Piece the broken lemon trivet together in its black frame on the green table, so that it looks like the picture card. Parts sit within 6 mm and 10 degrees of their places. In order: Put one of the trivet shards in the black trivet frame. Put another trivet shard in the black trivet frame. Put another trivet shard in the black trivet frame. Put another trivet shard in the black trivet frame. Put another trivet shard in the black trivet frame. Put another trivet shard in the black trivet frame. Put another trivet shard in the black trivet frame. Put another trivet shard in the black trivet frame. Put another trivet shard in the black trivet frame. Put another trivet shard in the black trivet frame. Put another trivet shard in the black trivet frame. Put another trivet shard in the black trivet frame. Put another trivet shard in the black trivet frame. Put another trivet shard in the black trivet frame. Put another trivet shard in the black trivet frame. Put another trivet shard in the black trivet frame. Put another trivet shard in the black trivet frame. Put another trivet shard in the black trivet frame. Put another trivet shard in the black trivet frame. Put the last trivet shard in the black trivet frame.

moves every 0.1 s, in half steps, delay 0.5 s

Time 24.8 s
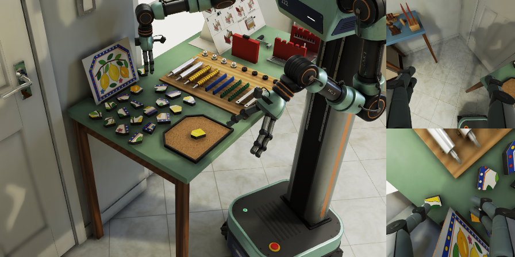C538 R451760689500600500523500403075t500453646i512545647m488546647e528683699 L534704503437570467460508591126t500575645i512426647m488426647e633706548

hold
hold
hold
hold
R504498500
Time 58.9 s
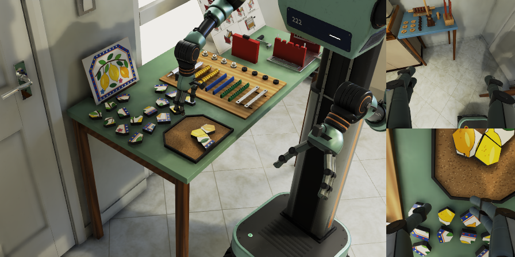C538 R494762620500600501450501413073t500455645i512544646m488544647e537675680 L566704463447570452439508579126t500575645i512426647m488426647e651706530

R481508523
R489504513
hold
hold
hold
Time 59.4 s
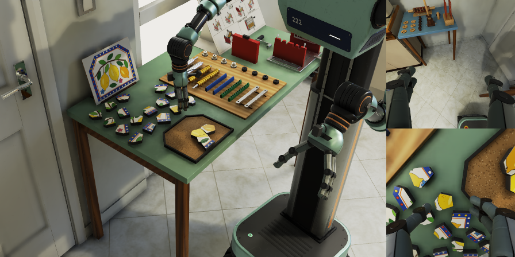C538 R486763627500600501529501404073t500455645i512544646m488544647e531668682 L567704463447570452439508579126t500575645i512426647m488426647e651706530

hold
hold
hold
hold
R504498500
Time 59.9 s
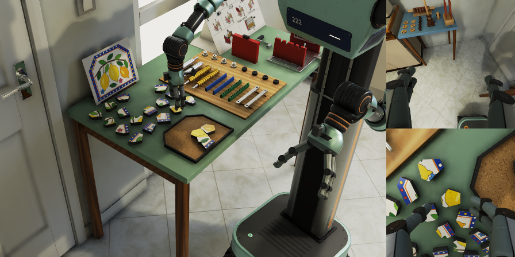C538 R483764630500600501533501406073t500455645i512544646m488544647e529667682 L566704463447570452439508579126t500575645i512426647m488426647e651706530

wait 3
R502512499t500505500i500495500m500495500
R502524499
R502530499t500505500i500495500m500495500
R503530501t500505500i500495500m500495500
R502526499498500501500t500505500i500495500m500495500
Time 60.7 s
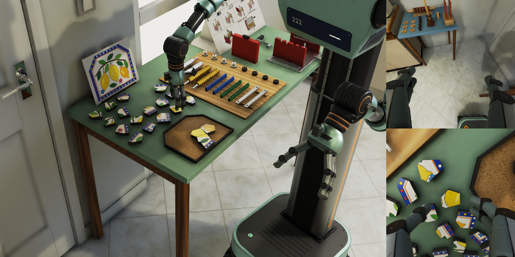C538 R484764630500600501533501406073t500455645i512544646m488544647e529667682 L566704463447570452439508579126t500575645i512426647m488426647e651706530

R503520498t500505500i500495500m500495500
Rt500505500i500495500m500495500
Rt500505500i500495500m500495500
Rt500505500i500495500m500495500
Rt500505500i500495500m500495500
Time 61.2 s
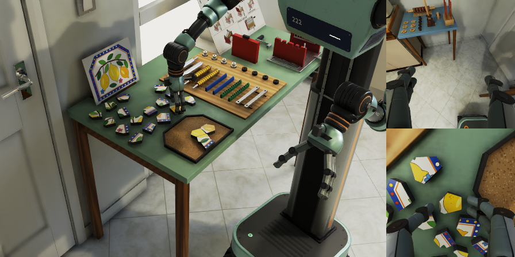C538 R484770630500600501533501406062t500460645i512539647m488539647e534675679 L566704463447570452439508579126t500575645i512426647m488426647e651706530

Rt500505500i500495500m500495500
Rt500505500i500495500m500495500
Rt500501500i500499500m500499500
Rt500505499i500497499m500496499
Rt500510497i500494498m500493498
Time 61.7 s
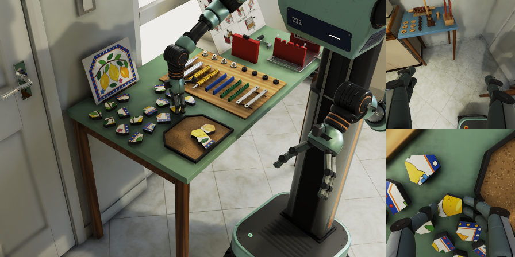C538 R484773630500600500533500406048t500467645i512532647m488532647e536677677 L566704463447570452439508579126t500575645i512426647m488426647e651706530

Rt500512497i500492498m500491498
R502496499
R502478499i500491498m500491498
R504458491502502499500t500511497
R512452461502514499500
R524460429500530500500
R532474402500554500500
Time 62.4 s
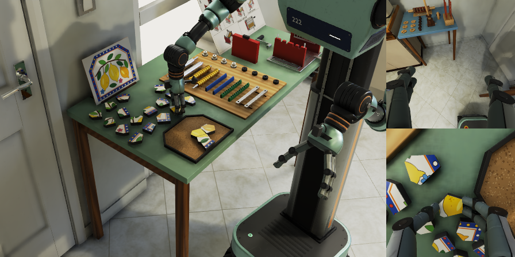C538 R484773630500600500533500406041t500471645i512529646m488529647e536677678 L566704463447570452439508579126t500575645i512426647m488426647e651706530

R537486383500572500500
R539494370500578500500
R540498372500578500500
R535500388501570502500
R529502410501558502500
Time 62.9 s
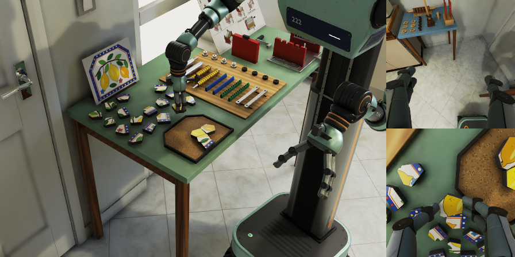C538 R487764620500600500518500402041t500471645i512529646m488529647e535677677 L566704463447570452439508579126t500575645i512426647m488426647e651706531

R522508437500534500500
R513512463
R506508483
hold
hold
